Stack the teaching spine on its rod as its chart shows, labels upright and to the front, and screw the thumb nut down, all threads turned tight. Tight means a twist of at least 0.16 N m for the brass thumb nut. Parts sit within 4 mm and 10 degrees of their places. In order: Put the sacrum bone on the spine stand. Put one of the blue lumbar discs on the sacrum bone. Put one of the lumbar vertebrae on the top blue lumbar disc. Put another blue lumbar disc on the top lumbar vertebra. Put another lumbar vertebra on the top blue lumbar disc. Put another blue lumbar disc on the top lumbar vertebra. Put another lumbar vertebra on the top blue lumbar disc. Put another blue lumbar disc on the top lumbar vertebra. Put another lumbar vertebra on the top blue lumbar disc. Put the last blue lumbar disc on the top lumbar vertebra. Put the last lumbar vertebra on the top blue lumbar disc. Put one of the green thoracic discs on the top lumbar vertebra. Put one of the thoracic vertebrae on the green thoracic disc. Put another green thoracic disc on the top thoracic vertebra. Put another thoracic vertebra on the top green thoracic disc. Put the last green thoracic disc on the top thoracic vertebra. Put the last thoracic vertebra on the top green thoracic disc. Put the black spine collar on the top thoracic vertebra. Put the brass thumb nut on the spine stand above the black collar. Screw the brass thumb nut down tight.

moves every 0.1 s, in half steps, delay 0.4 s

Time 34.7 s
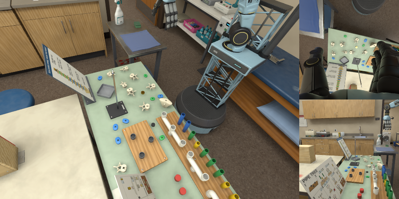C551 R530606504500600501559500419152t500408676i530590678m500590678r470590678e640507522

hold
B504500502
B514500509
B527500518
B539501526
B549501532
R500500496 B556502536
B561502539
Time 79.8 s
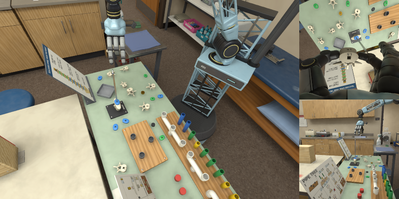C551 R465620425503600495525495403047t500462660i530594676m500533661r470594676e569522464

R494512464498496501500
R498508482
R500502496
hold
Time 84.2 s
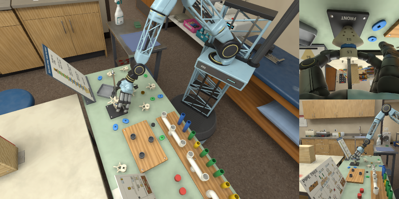C551 R460705408451581467549493413047t500462660i530594676m500533661r470594676e538549469

R501498502t500504499m500495499
Rt500501500m500498500
R503498501t500500501m500501500
Rt500499500
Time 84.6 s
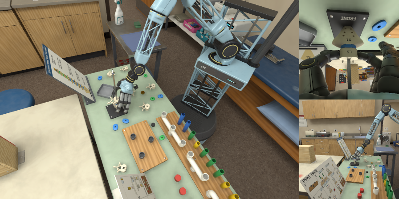C551 R460705408451581467549493413047t500462660i530594676m500533661r470594676e538549469

Rt500500501
Rt500499501m500501499
Rt500496506m500503503
Rt500491510i500510495m500507510r500510495
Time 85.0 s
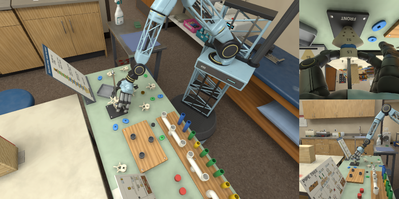C551 R461705408451581467549494413049t500461661i530594676m500534661r470594676e539549469

Rt500492511i500517491m500504510r500517491
R501498502t500496507i500517491m500505509r500517491
R505494504t500500502i500516490r500516490
R509488506i500514490m500502502r500514490
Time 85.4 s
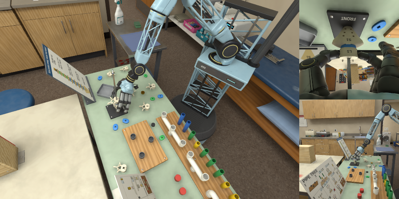C551 R461705408451581467549494413057t500457666i530596676m500538665r470596676e539549469

R515482509i500512491r500512491
R524472516t500502498
R533466519501502497500t500505495i500504496m500498497r500504496
R544472513501508490500t500508490i500501499m500495492
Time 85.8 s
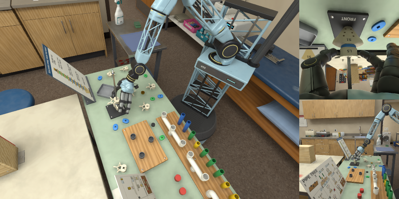C551 R462703409451581467549494413067t500453673i530619662m500543673r470619662e540548470

R551484498500516481500t500508488
R556500483498524471500t500503494m500496493r500503497
R554510473494532464500t500500497m500496493
R550520463491540460500t500499500m500496495
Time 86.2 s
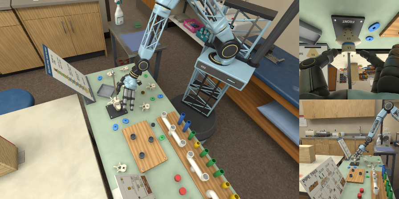C551 R469697412453582468546492412060t500457668i530622659m500540670r470622660e546540471

R544526458490546459500t500500499
R533528451489548460500t500501497
R523530450487550461500t500503498
R510532449487554465500t500500503m500497499r500503497
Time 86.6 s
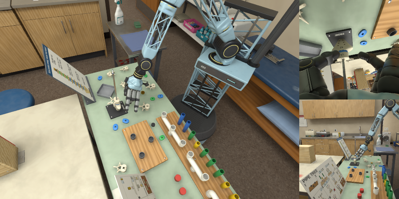C551 R481699408467590473521479404049t500462661i530622659m500534661r470621661e551537460

R496532446489556471500t500502503i500498501m500494498r500500499
R483530444491558475500t500501500i500502498m500499500r500504496
R471528447492562479500t500502497i500504496m500502500r500505496
R462526451492562484500i500505496m500503501r500509492
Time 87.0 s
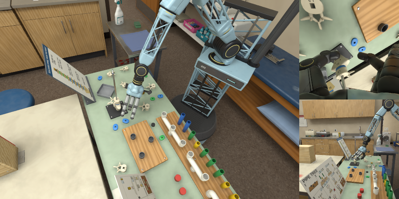C551 R486706397483595474476470408046t500463659i530623659m500533660r470621661e549542447

R455522455494560487500i500505496r500505496
R450518458495556489500i500504496r500504496
R448516459498550489500i500502498r500502498
R447514465502542489500i500502498
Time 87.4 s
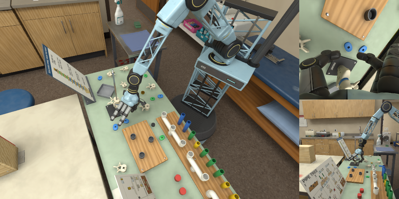C551 R480712385487596474433472432044t500465658i530621660m500532660r470621660e548550430

R450512470510536489500
R458510475521528492500e528566402
R467506478529522493500e530572405
R479502485524514497500i500503497e524552437
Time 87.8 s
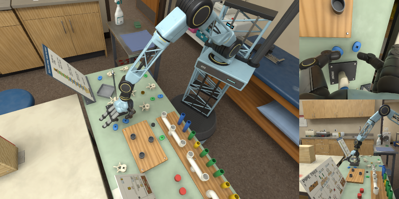C551 R469715377487597479409479463044t500465658i530622659m500533660r470625657e549561413

hold
hold
hold
hold
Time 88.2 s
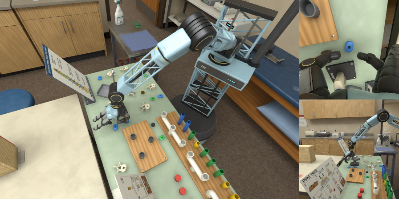C551 R461717372491600497403490478044t500465658i530623659m500533660r470625657e554574395

hold
R498516501501502502500
R497534499501504502500
R497544499
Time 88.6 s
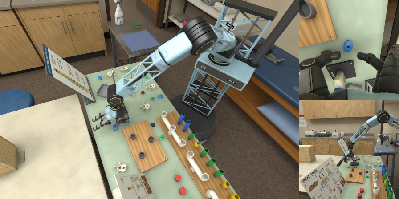C551 R461717372490599498403490477044t500465658i530622659m500533660r470625657e555575395

R498542501500502500500
R498536501
R500528500
R502520499
